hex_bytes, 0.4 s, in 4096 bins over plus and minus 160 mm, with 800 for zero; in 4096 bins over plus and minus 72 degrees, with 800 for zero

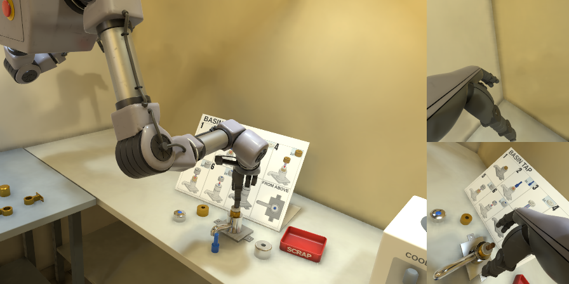R 116 543 994, 0 100 0, 6 0 100, 84, tips 15 -4 124, 25 98 126, 5 92 125, -11 40 66, -27 38 59. L -391 244 1632, 44 87 23, 30 10 -95, 96, tips 15 12 123, 26 -105 124, 5 -106 125, -16 -106 122, -40 -102 103. Base. Camera 671, 3 36 93, 100 -8 0

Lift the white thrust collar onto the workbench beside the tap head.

8008008008008008004198057AA7F28088407F380062C5E1800800800800800800800800800800800800000800800800800800800800800800800800800800800800800800800
